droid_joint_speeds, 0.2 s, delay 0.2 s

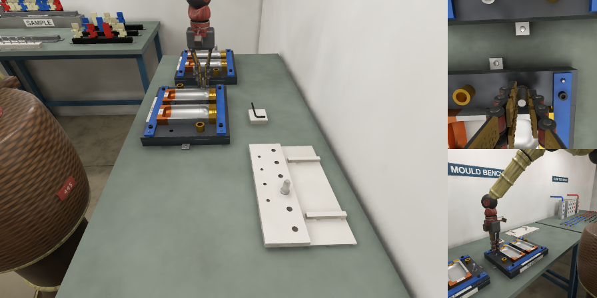R joints -48 36 27 73 1 43 -49, 474 500 79, -1 0 -100, 99 11 -1, 14. Torso joints 321. Camera 629 -334 481, -7 74 -67, 100 9 -1

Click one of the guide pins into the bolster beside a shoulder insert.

[0.00, 0.02, 0.01, -0.01, 0.00, -0.02, 0.00, 1.00, 0.000]
